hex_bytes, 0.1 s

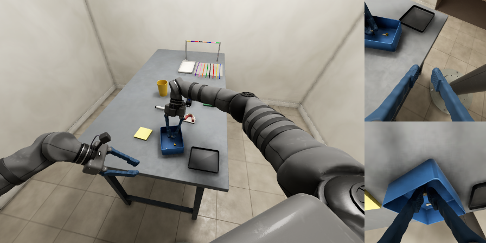R -54 599 512, -13 89 -44, 95 0 -30, 9. L -183 523 284, 71 69 11, 14 1 -99, 26. Camera 630, 0 70 72, 100 0 0

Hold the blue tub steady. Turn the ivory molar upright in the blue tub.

800800800800800800EDC7868B573C800800800CA4
